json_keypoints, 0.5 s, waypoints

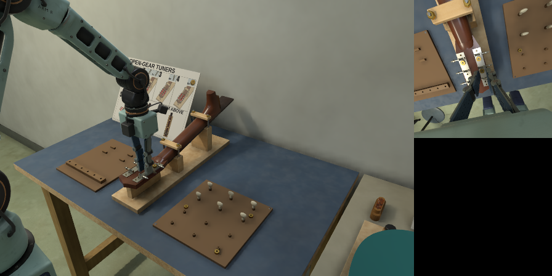R 469 100 108, 0 1 -100, 10 -99 -1, 19. Base. Camera -5 -602 672, 64 59 -50, 67 -74 -2
{"arm": {"points": [468.3, 99.6, 227.7, 466.9, 119.5, 107.8, 470.8, 81.2, 107.6]}, "base": [0.0, 0.0, 0.000]}

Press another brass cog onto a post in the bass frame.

{"arm": {"points": [497.2, 27.1, 245.5, 495.8, 46.9, 125.6, 499.6, 8.5, 125.4]}}
